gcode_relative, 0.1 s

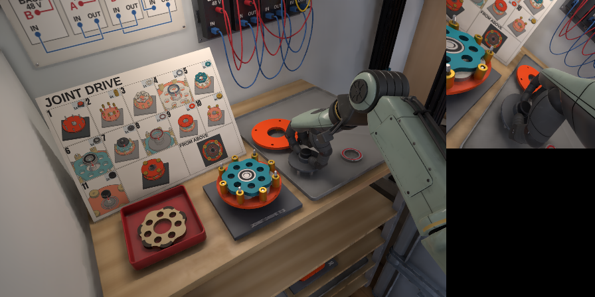R 545 -121 35, 3 0 -100, 100 1 3, 15, tips 23 32 129, 24 79 130, 8 54 76, -14 52 68. Base. Camera 155 265 504, 72 -31 -62, -48 -87 -11

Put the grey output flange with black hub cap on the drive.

G91 G1 X-0.1 Y0.5 Z10.4 A0.0 B0.0 C0.0 S0.6
M100 (thumb) -0.4 -2.0 0.6
M100 (index) -0.5 1.5 0.5
M100 (ring) 0.0 0.6 -1.0
